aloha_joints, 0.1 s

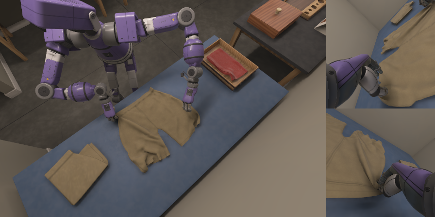R joints 90 27 -99 121 20 -84 91, 420 15 31, 4 1 -100, 98 19 4, 0, tips 11 50 120, 22 55 125, 3 59 126, -12 50 122. L joints 72 104 -77 101 137 -18 -72, 412 506 108, 24 15 -96, -86 49 -14, 43, tips 15 -18 124, 21 -76 125, 4 -76 126, -13 -77 122. Torso joints 429. Base. Camera 816 346 1059, -39 0 -92, 6 100 -3
[1.261, 1.813, -1.340, 1.771, 2.389, -0.313, -1.260, 0.45, 0.015, -0.018, 0.124, 0.021, -0.076, 0.125, 0.004, -0.076, 0.126, -0.013, -0.077, 0.122, 1.575, 0.467, -1.728, 2.110, 0.353, -1.465, 1.583, 0.00, 0.011, 0.050, 0.120, 0.022, 0.055, 0.125, 0.003, 0.059, 0.126, -0.012, 0.050, 0.122, 0.429, 0.000, 0.000, 0.000]

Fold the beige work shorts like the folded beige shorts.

[1.324, 1.879, -1.436, 1.816, 2.459, -0.287, -1.327, 0.45, 0.015, -0.018, 0.124, 0.021, -0.075, 0.125, 0.004, -0.075, 0.126, -0.013, -0.077, 0.122, 1.581, 0.449, -1.733, 2.108, 0.356, -1.449, 1.560, 0.00, 0.020, 0.075, 0.105, 0.019, 0.034, 0.115, 0.004, 0.046, 0.120, -0.012, 0.050, 0.122, 0.429, 0.003, 0.007, -0.036]
